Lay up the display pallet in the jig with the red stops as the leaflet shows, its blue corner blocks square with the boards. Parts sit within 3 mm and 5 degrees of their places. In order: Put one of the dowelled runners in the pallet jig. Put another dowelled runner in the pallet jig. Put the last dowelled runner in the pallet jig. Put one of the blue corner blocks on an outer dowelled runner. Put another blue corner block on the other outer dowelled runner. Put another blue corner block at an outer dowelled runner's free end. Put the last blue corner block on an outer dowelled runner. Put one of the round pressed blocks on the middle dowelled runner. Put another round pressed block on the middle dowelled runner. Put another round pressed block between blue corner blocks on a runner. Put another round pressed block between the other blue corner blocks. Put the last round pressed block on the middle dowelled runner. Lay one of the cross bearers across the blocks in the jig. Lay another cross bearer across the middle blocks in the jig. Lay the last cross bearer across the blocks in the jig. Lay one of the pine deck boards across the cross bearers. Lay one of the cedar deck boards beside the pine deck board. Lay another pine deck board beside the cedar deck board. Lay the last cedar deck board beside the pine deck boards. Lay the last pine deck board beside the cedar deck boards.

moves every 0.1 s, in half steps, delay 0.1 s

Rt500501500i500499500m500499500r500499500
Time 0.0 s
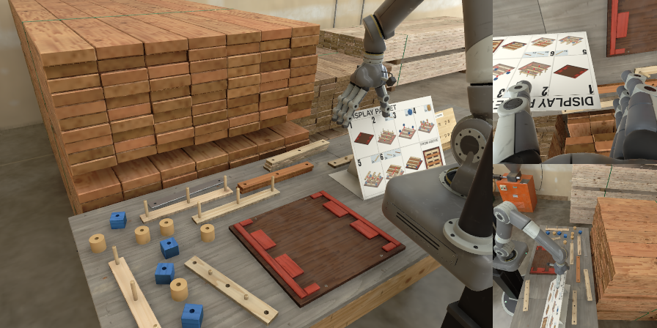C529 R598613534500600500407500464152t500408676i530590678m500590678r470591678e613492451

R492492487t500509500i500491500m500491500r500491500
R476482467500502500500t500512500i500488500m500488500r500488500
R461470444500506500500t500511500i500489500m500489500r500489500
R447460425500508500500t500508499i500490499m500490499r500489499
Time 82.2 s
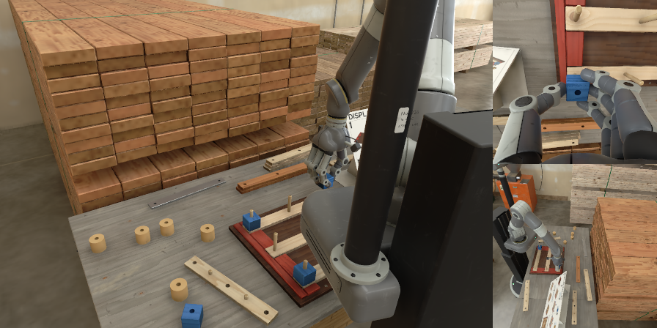C529 R564652500494600496413493451034t500474676i530518676m500532679r470515675e588502450

R500520500
R500528500501498503500
R500530500
R501530498
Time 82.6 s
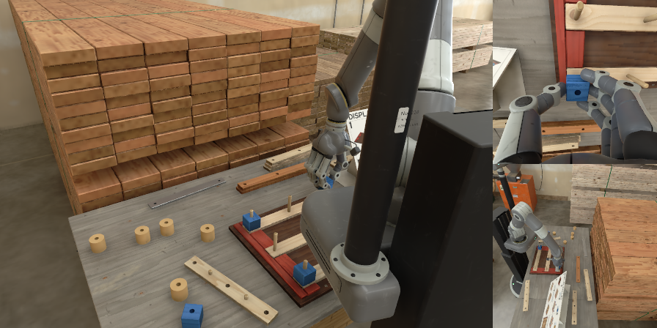C529 R564656500493600496414492450034t500474676i530518676m500532679r470515675e589504453

R500528500500498500500
R500524500
R501516498
R501510498
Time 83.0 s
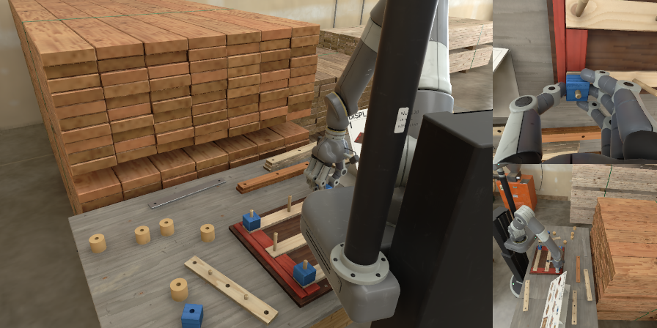C529 R564663500493600496414492449034t500474676i530518676m500532679r470515675e589508457

R498506499
R500504500
hold
hold
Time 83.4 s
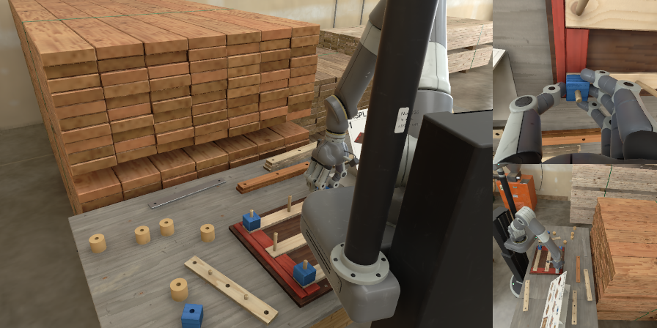C529 R564664500493600496414492450034t500474676i530518676m500532679r470515675e589509459

hold
Ri500506499m500476492r500509502
Ri500505499
Ri500505499r500509502
Ri500506499r500509501
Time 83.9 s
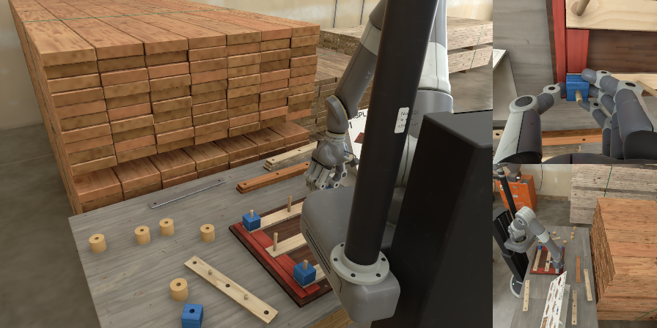C529 R564664500493600496414492449034t500474676i530521675m500532679r470521677e589509459

Ri500508500r500509500
Ri500509501r500509500
Ri500510501r500509500
hold
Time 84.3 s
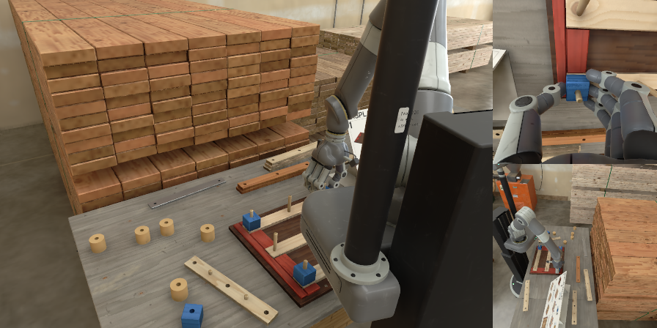C529 R564664500493600496414492449034t500474676i530529675m500532679r470531677e589509459

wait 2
Rt500510497i500502500m500483495r500502500
Rt500503499i500500501m500494499r500500501
Rt500499500i500499500m500501500r500500501
Rt500498500i500501500m500502500r500501500
